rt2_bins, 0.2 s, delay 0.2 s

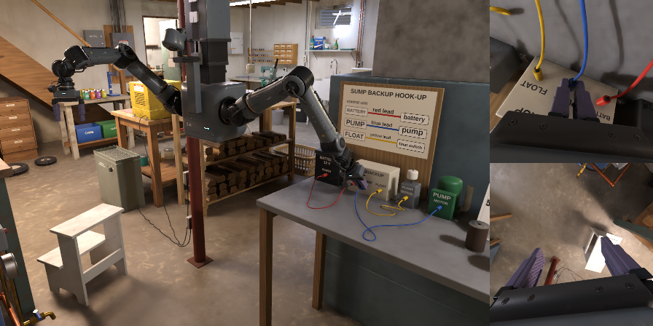R 581 -264 358, 5 4 -100, 69 -72 0, 94. L -228 713 58, -62 22 -75, -6 -97 -24, 13. Base. Camera 1192 1329 653, -70 -65 -31, -68 73 -1

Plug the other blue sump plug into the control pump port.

0 128 128 128 128 128 128 0 120 129 129 128 131 129 255 128 128 128
